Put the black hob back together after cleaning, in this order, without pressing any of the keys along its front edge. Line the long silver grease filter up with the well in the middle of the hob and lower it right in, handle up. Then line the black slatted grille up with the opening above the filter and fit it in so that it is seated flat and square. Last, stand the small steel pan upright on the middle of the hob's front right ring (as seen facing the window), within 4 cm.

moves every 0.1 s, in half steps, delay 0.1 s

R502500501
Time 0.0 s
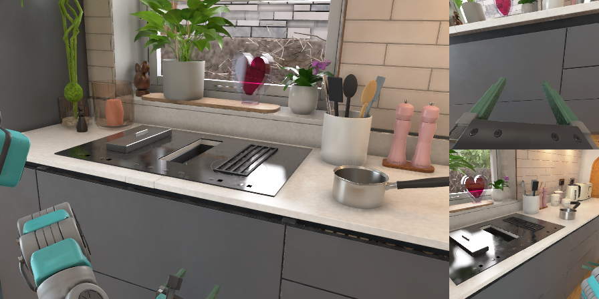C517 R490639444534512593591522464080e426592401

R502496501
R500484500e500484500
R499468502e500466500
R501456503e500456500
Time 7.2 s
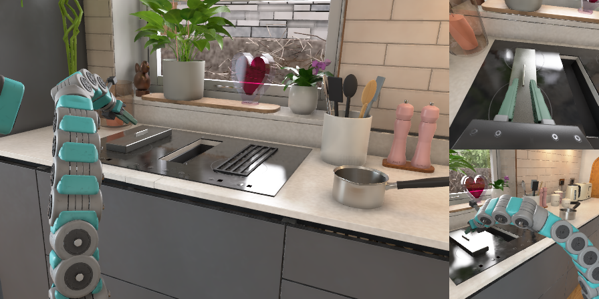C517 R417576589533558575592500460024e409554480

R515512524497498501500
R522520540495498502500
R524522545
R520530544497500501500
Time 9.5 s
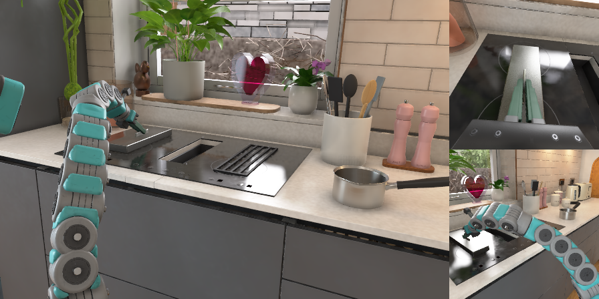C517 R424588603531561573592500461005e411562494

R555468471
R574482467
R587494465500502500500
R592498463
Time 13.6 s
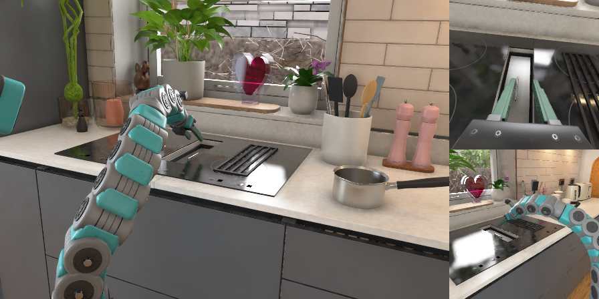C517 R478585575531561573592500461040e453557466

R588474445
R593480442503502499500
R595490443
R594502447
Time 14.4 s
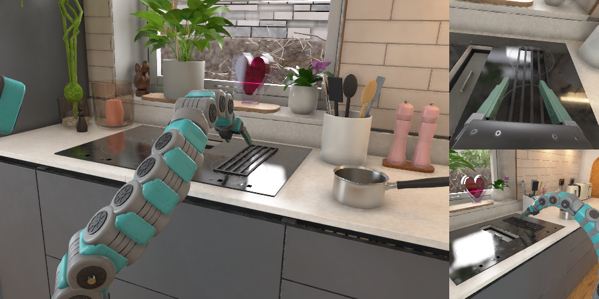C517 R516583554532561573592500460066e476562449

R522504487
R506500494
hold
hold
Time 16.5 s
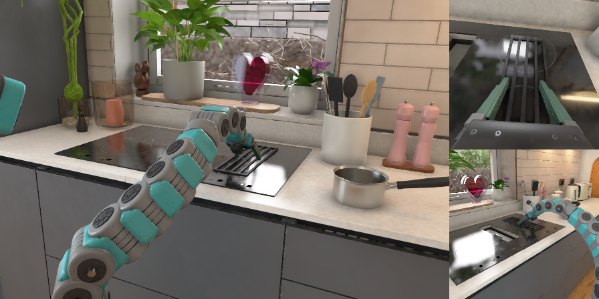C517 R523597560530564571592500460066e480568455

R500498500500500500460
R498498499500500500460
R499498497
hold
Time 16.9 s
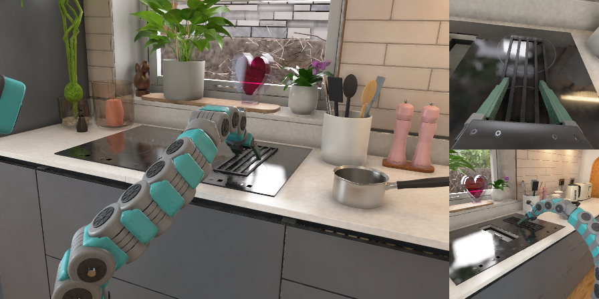C517 R523597560530564570592500460064e480568456

R501498498500500500460
R500498500500500500490
R498498499500500500490
R499498497502500501490
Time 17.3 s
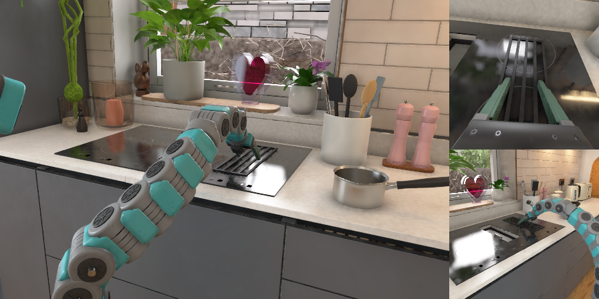C517 R523597560530564570592500460059e480568456

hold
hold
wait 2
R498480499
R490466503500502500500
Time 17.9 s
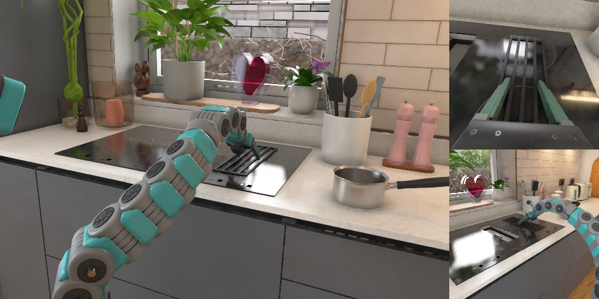C517 R523597560530564571592500460059e480569456

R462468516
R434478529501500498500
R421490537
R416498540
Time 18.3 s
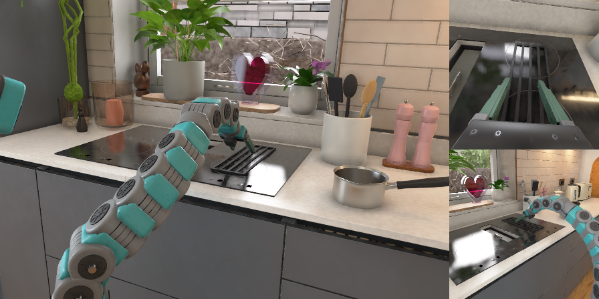C517 R516591563531564570591500459060e475565459

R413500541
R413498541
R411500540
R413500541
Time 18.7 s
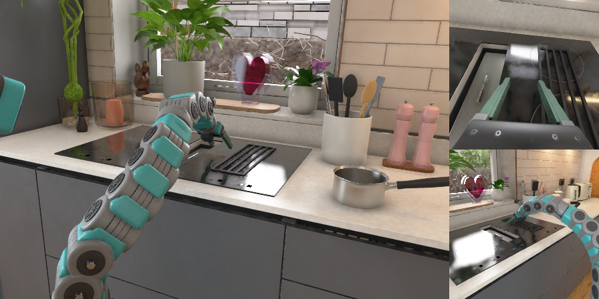C517 R497591572531564570591500460060e465562465

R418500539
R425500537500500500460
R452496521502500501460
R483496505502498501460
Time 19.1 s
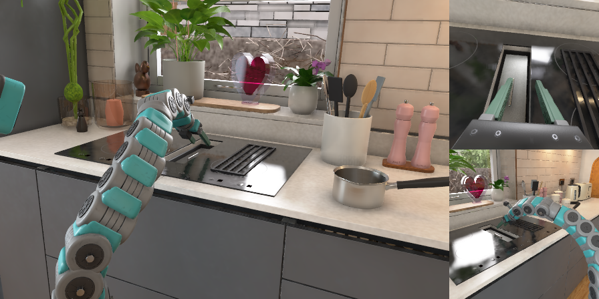C517 R479591581531564570591500460049e454560473

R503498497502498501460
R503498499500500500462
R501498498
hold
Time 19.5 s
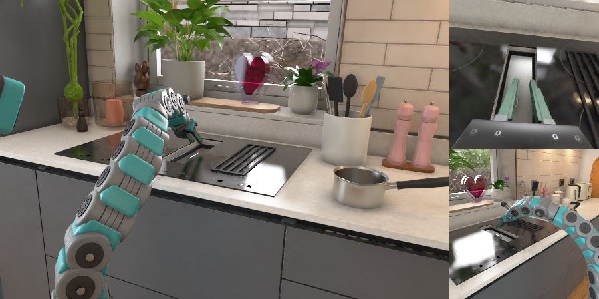C517 R477591582531564570592500460020e453560473

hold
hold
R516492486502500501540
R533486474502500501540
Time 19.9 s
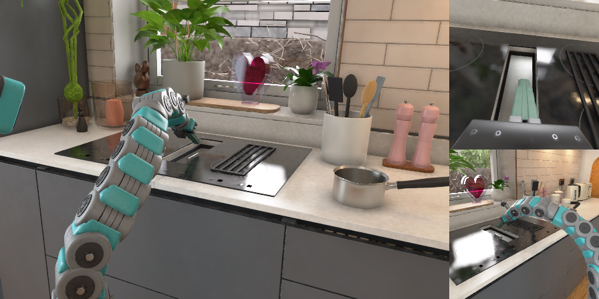C517 R477591582531564570592500460000e453560473

R553478460503500499540
R567476450503500499540
R576476442503500499540
R581478440501500498540
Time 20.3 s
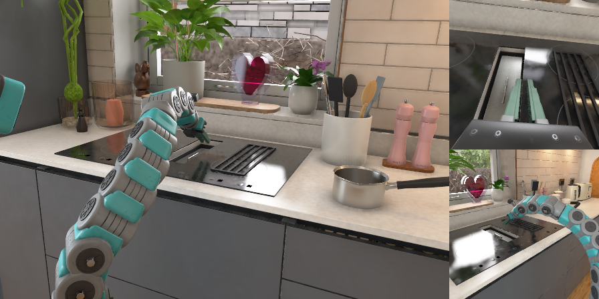C517 R487588575531562572592500460016e460560466

R584482439500502500540
R581488440502502501500
R576492442
R571494445503500499500
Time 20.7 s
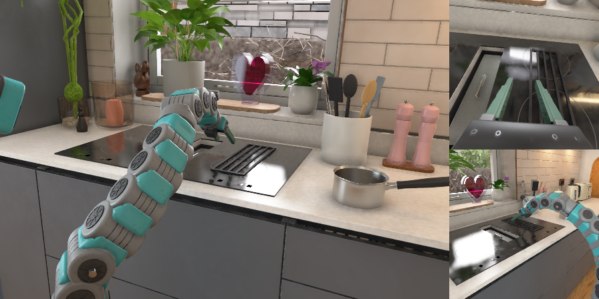C517 R505584562532561572591500459052e471561455

R556496456
R536500470
R518500485
R506498494501502498500
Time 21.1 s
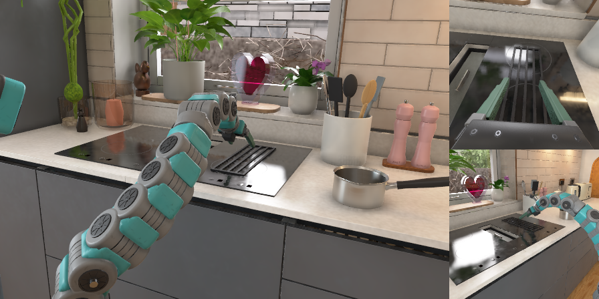C517 R517584553532560573592501460065e478564447

hold
hold
R504514512497500501500
R510530525495500502500
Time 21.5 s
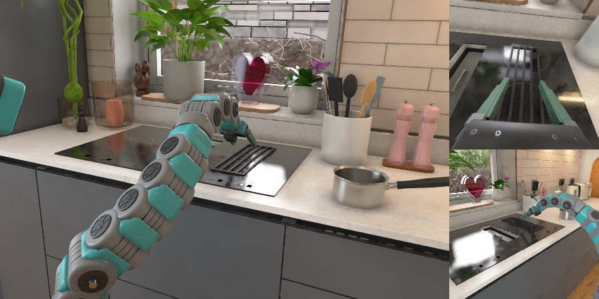C517 R518584552533560573591500459065e479564447

R514542533493500502500
R514546531495502502500
R510540520
R503528510
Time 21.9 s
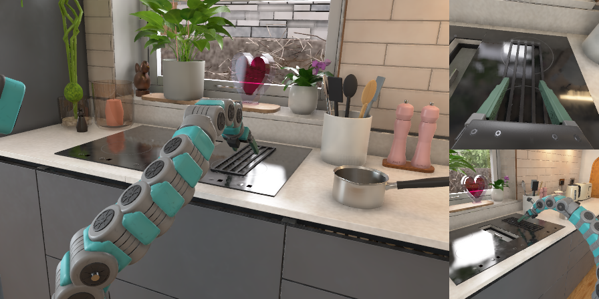C517 R521592559531564570591500459065e479567455

R500512500500500500500
hold
hold
R501498498500500500460
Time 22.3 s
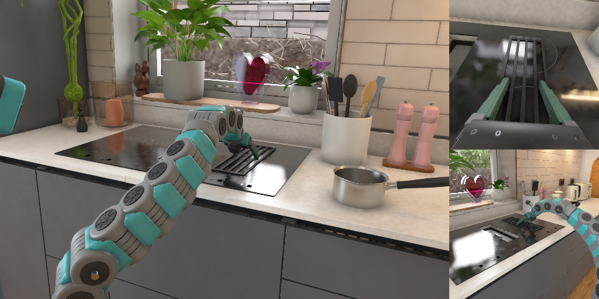C517 R522596560532564570591500459065e480569456

R501498498500500500460
R499498497500500500460
R499498497500500500460
R501498498500500500490
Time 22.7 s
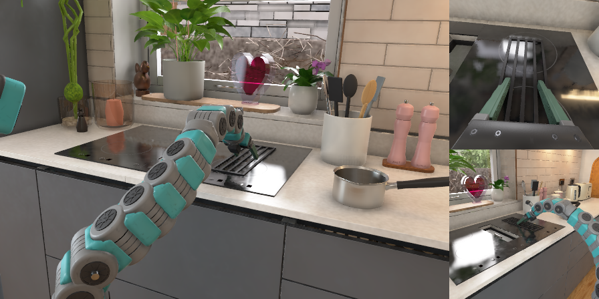C517 R522596560531564570591500459059e480569456

R501498498500500500490
R499498497500500500490
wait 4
R498482499
R492468504
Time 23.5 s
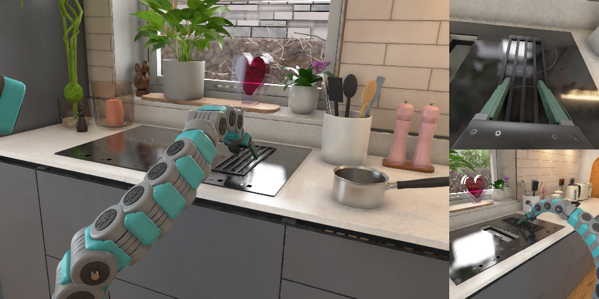C517 R522596560531564570591500459059e480569456

R467468516
R440474530
R423486538
R415494542e455482524
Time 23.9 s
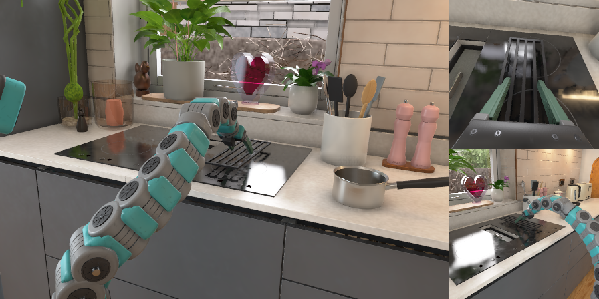C517 R515591563532565569591500458059e475566460

R413498541
R416500540500498500500
R416498538
R418500539
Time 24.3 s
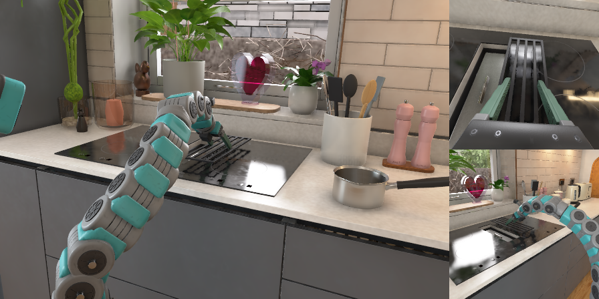C517 R497591573532564570591500459059e465562466

R421498537502498501500
R428498534
R444498525
R462496516
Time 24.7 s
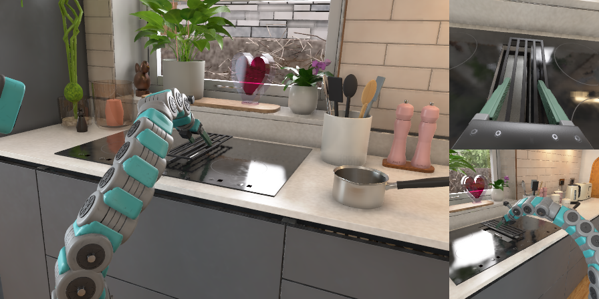C517 R480592582531564570591500459059e454560473

R483496507
hold
hold
hold
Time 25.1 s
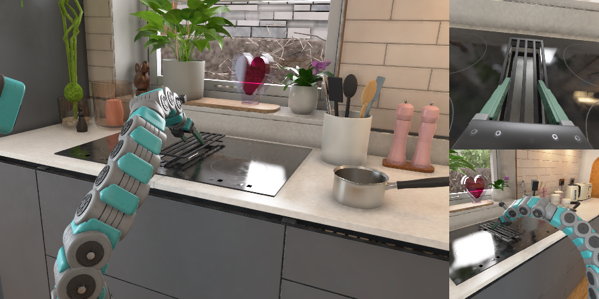C517 R474592584531564570591500459059e451560475

hold
hold
R499508496
R500518494
R500520494
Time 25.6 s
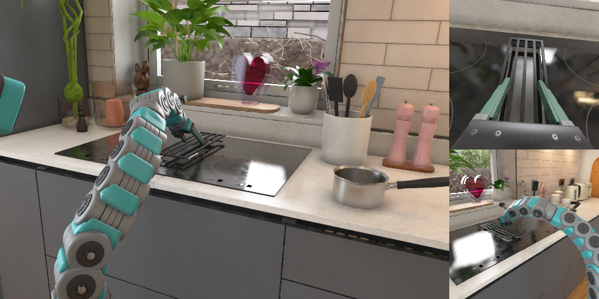C517 R474593584531564570591500459059e451560475

R502512494
R501506496
hold
hold
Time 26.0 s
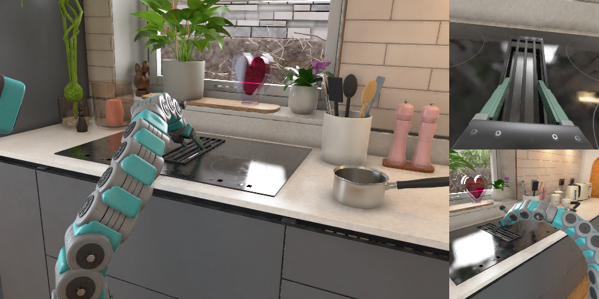C517 R474596583531564570591500459059e453562474

R499494496
R498494495
R498496495
R498498493
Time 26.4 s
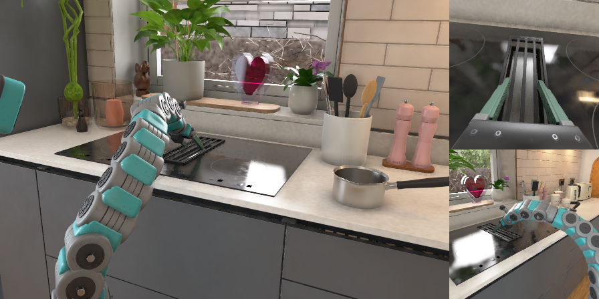C517 R474596583531564570591500459059e453561473

R500498494
hold
hold
hold
R502494501
